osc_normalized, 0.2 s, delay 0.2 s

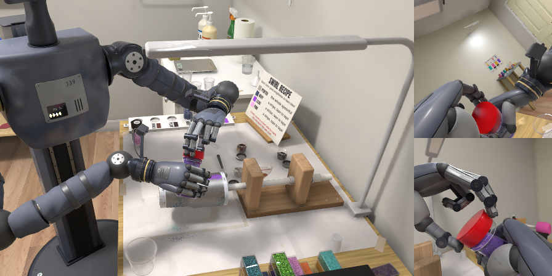R 495 204 217, 30 80 -52, 85 2 52, 0, tips 17 46 118, 22 53 123, 4 47 120, -12 52 122, -27 61 109. L 459 194 283, 34 -56 -75, -34 67 -66, 54, tips 15 -11 124, 23 -79 125, 6 -81 125, -10 -40 66, -21 -39 59. Base. Camera 1021 -251 811, -63 54 -56, 64 77 3

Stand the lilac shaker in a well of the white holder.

[0.000, 0.000, 0.000, 0.000, 0.000, 0.000, 1.00, 0.000, 0.000, 0.000, 0.000, 0.000, 0.000, 0.000, 0.000, 0.000, 0.000, 0.000, 0.000, 0.000, 0.000, 0.000, 0.000, 0.000, 0.000, 0.000, 0.000, 0.000, 0.30, 0.006, -0.060, -0.009, -0.007, 0.032, -0.002, 0.000, 0.023, -0.011, 0.000, 0.000, -0.014, 0.000, 0.000, 0.000, 0.000, 0.000, 0.000]
